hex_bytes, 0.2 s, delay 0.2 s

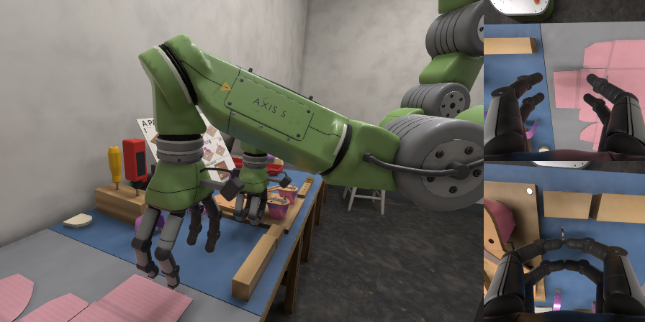R 34 311 566, -2 100 1, -34 0 -94, 3, tips 18 -10 130, 18 10 131, -18 7 130, -18 -7 130. L -78 233 316, 0 100 1, -45 1 -89, 68, tips 19 42 147, 18 -42 147, -18 -42 146, -18 42 147. Base. Camera 347, 1 26 97, 100 -4 0

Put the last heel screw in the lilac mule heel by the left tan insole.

80C8007E1817624826FFF80080080080080080080080080080080080080080080080080080076B800800800800800800800800800800800800800800800
